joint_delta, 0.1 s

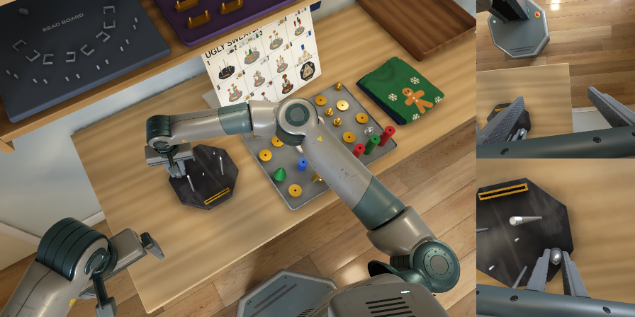R joints 97 0 -98 65 -80 85 -94, 673 87 41, 0 0 -100, 36 93 0, 23. L joints 152 54 -115 119 -48 98 -120, 405 299 312, 0 0 -100, 0 100 0, 128. Torso joints 557. Base. Camera 204 151 1054, 36 -22 -91, -55 -84 -1

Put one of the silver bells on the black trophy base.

R499500500500500500500511 B500500500
